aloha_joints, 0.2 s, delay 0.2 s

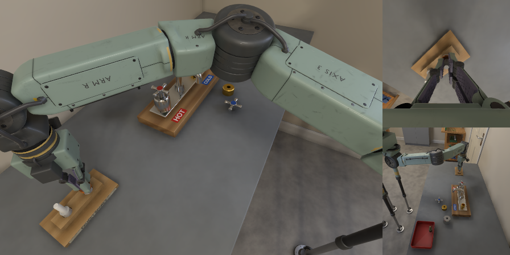R joints 8 103 -96 72 -76 89 98, 774 290 825, 0 0 -100, -58 -82 0, 9. Torso joints 573. Base. Camera 445 286 1243, 40 -50 -77, -80 -60 -3
[0.143, 1.800, -1.673, 1.253, -1.321, 1.545, 1.709, 0.08, 0.573, 0.000, 0.000, 0.000]

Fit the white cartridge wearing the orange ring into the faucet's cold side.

[0.141, 1.822, -1.659, 1.241, -1.305, 1.568, 1.702, 0.00, 0.573, 0.000, 0.000, 0.000]
